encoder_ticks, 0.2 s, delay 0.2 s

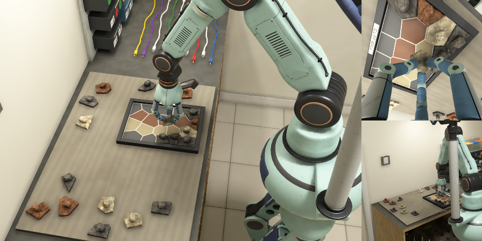R joints 13 30 117 3 28 -107, 422 -102 90, 1 0 -100, -2 100 0, 18, tips 0 -16 146, 16 9 146, -15 9 146. Torso joints 315. Base. Camera 222 876 1145, 11 -67 -73, -99 -17 1
2201,2394,3379,2077,2362,833,18,0,-16,146,16,9,146,-15,9,146,315,0,0,2048

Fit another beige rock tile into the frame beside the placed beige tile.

2203,2418,3395,2089,2329,802,4,0,-4,140,1,-1,137,-1,1,138,315,0,0,2048
